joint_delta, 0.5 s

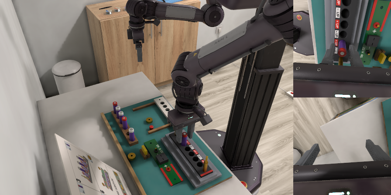R joints -2 -9 -2 106 -35 -107 35, 423 -134 161, 0 0 -100, 0 100 0, 110. L joints 74 72 -122 109 -46 -19 51, 314 341 81, 0 0 -100, 94 33 0, 32. Torso joints 875. Base. Camera 487 922 717, -7 -79 -61, -99 11 -3

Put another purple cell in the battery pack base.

R501500501499500500499500 L555526547556394514546500 B500500500
